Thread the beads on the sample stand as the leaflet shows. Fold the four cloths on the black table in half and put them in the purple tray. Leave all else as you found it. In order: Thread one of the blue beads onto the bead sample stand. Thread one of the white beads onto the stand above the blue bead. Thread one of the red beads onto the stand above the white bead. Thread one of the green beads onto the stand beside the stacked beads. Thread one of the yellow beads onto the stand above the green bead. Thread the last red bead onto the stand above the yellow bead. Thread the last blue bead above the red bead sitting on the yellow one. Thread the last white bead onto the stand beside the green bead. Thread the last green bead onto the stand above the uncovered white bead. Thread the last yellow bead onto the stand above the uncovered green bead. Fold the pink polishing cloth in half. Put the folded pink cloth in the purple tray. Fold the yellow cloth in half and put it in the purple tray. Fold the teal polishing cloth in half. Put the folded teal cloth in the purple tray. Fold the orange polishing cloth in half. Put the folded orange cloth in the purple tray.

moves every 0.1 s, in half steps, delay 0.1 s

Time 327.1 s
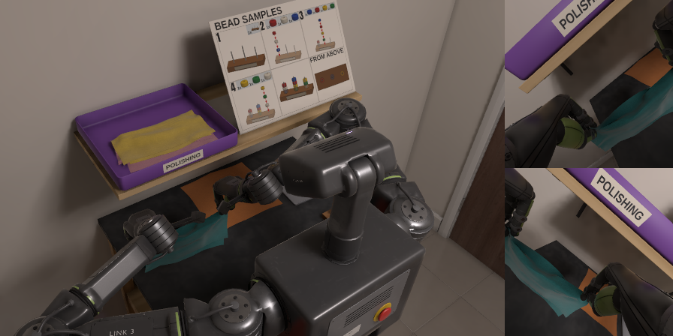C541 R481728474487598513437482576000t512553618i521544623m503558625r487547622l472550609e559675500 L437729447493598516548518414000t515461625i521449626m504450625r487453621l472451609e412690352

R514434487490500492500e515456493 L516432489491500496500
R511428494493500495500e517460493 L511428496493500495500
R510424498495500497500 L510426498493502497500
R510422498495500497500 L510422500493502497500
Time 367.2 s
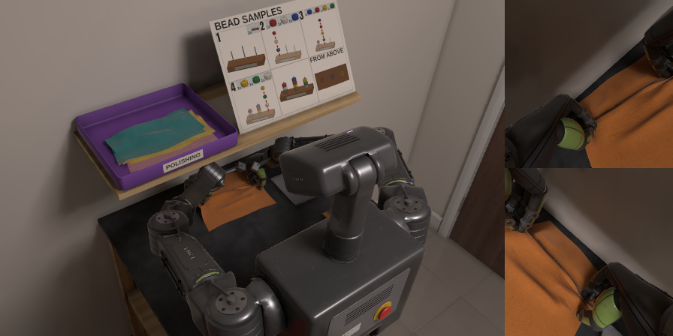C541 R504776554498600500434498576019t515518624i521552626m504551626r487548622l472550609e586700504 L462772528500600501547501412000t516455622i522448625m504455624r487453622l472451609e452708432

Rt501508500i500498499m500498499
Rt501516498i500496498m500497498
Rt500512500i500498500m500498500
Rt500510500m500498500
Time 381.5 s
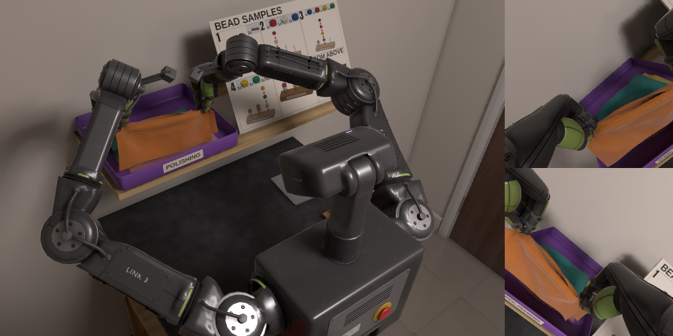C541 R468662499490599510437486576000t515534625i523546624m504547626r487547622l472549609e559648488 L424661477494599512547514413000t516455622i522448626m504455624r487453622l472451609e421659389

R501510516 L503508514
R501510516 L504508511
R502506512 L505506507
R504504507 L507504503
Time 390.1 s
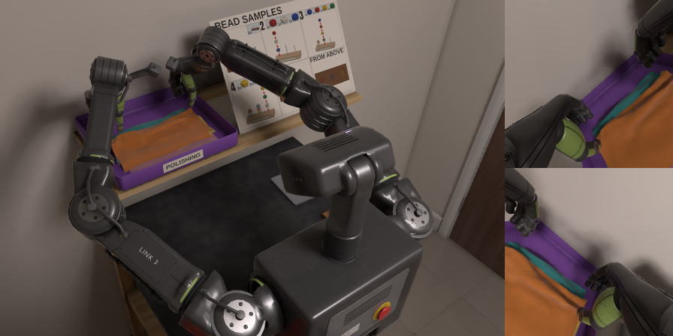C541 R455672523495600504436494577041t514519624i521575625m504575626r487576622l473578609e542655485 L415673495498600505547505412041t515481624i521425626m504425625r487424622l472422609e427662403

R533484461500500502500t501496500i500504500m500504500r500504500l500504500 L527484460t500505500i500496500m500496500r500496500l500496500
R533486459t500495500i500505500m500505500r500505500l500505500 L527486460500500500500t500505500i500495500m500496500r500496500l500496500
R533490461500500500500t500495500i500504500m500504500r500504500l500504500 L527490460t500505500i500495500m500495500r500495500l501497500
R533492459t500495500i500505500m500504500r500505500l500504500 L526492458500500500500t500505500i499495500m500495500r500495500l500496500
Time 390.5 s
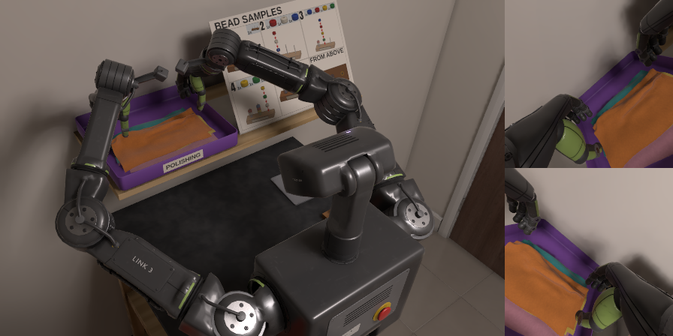C541 R463669513494600505437493577054t515512624i521582625m504582626r487582622l473585609e552653489 L420670485497600507547507412054t515488624i522419626m504419625r487418622l472416609e423662394

R533494459t500495500i500505500m500505500r500505500l500504500e532488506 L526494456t500505500i499495500m500495500r500495500l500495500
R535496458500500500500t500495500i500505500m500505500r500505500 L527496454500500500500t500505500i500496500m500495500r500495500
R537498458t500494500i500505500m500505500r500505500l500504499 L527498454t500505500i500495500m500495500r500495500l501497499
R534498456500500500500i500504500m500504500r500504500l500504499 L527498454500500502500t500505500i500495500m500495500r500495500l500496499
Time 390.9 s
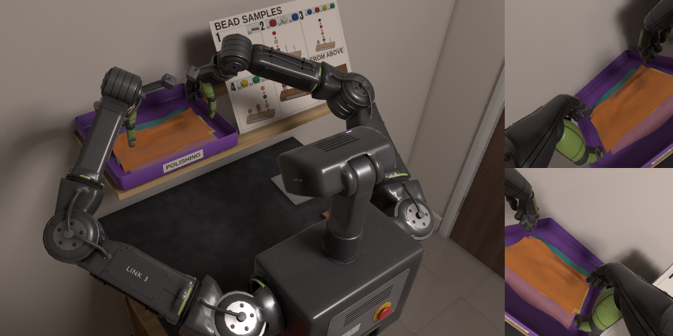C541 R468668506494600505437492577065t515507624i521587625m504587626r487587622l472589609e558651490 L425669477497600507547507412064t515493624i521413626m504413625r487413622l472410609e420662389

R534498456t500494500i500505500m500505500r500505500l500505498 L527498452t500506500i500494500m500495500r500495500l500494498
R537498458500500500500t500495500i500505500m500505500r500505500l500505498 L529498451502500500500t500506500i500495500m500495500r500495500l499493497
R537498458t500494500i500506500m500506500r500506500l500506498 L529498451t500506500i500495500m500495500r500495500l500494497
R538498456500500500500t500495500i500505500m500505500r500505500l500505498 L531498451t500506500i500495500m500494500r500494500l500495498
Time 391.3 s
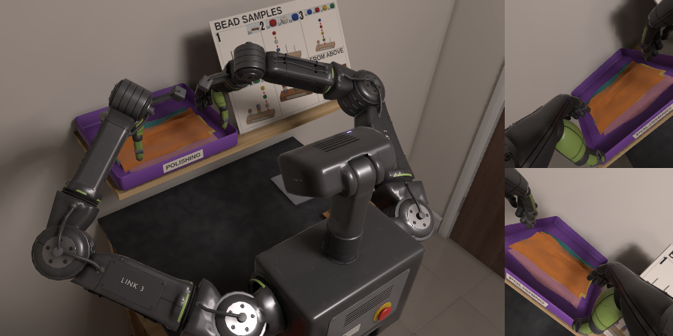C541 R475669496494600506437492577077t515501624i521593626m504593626r487593622l473593608e564650492 L431669466497600508547509412077t515499624i521407626m504407626r487407622l472406607e418663381

R540498455t500496500i499504500m500505500r500505500l500504498e526490499 L531496449i500496500l500497499
R542498457500500500500t500495500i499504500m500505500r500505500l499505498e528488498 L533498449t500504500i500496500m500495500r500495500l500497499
R544500456t500497500 L535500448l500498499
R546500456t500497500i500503500m500504500r500503500l499504498 L537502448t500503500i500497500m500496500r500496500l500497498
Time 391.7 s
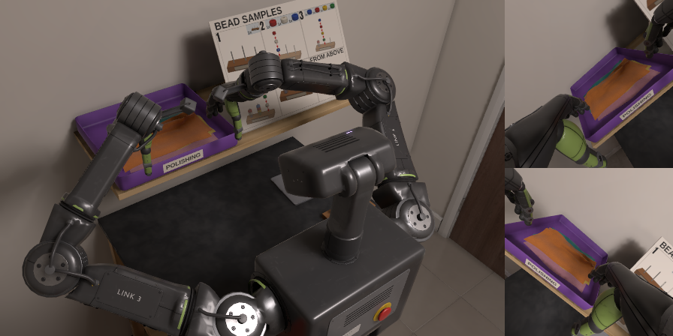C541 R484669486493600506437491577090t515494624i521599626m504599626r487600622l473598606e570648492 L437669455497600508547509412090t515506624i521401626m504401626r487400622l472401605e416664374

R550504455t500498500l500502499 L537506448
R550508455t500498500i500502500m500503500r500503500l500502499 L538508447500500502500t501502499i500498499m500497499r500497500l500497499
R548510456 L537508448m500498500
R545510460t500499500i500502500l500501499 L533510453t500502500i500497499e502496471
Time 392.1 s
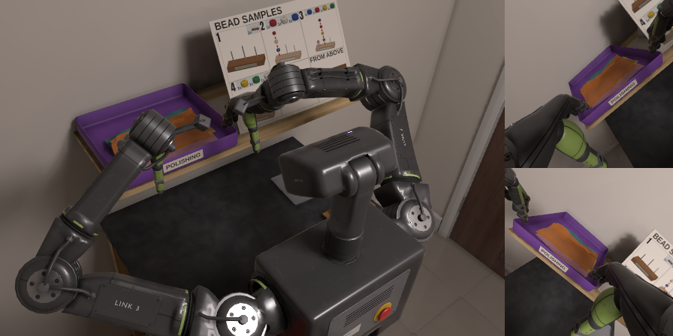C541 R495670475493600506437491577096t515490624i521602625m504603626r487604622l472602604e577647492 L446671442496600509547510412095t515509624i521400626m504397625r487396622l472399604e415664366

R537508470 L526508464
R525506481 L520504476t500501500
R513502491
hold
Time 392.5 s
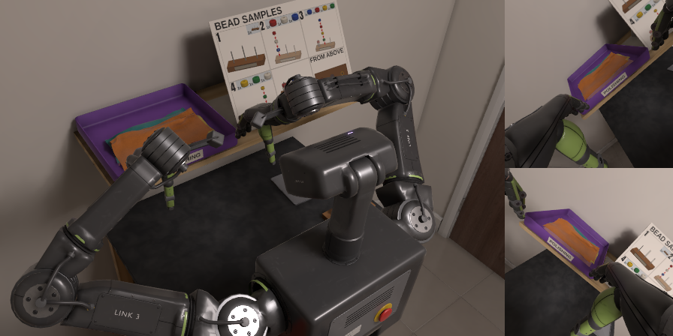C541 R501672470493600506437491577096t515490624i521604625m504604626r487605622l472600605e580647492 L450673435496600509547510412096t515511623i521398626m504396626r487395622l472397603e416664363

L502498500
hold
R504498497
hold
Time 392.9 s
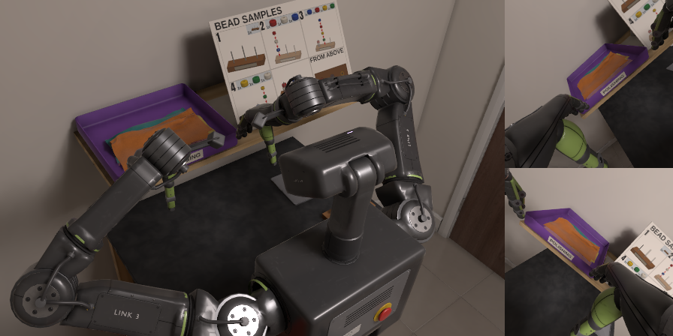C541 R501672470493600506437491577096t515490624i521604624m504604626r487605622l472600605e580647492 L450673435496600509547509412096t515511623i521398625m504396626r487395622l472397603e416664363

hold
hold
R502498500
R500498500
hold
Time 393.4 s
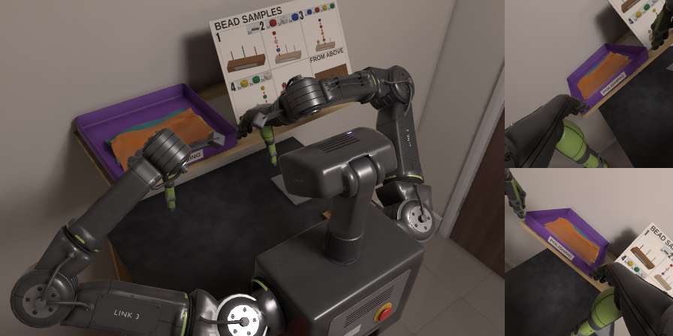C541 R501672470493600506437491577096t515490624i521604624m504604626r487605622l472600605e580647492 L450673435496600509547509412096t515511623i521398625m504396626r487395622l472397603e416664363

hold
hold
hold
hold
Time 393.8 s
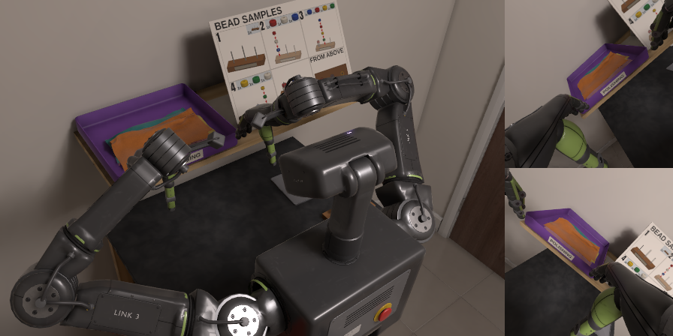C541 R501672470493600506437491577096t515490624i521604624m504604626r487605622l472600605e580647492 L450673435496600509547509412096t515511623i521398625m504396626r487395622l472397603e416664363

hold
hold
hold
hold
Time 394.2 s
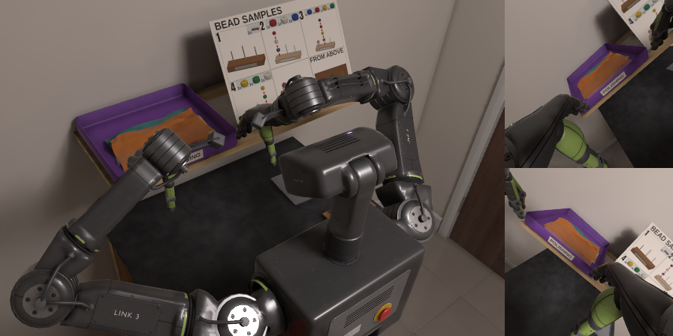C541 R501672470493600506437491577096t515490624i521604624m504604626r487605622l472600605e580647492 L450673435496600509547509412096t515511623i521398625m504396626r487395622l472397603e416664363

done
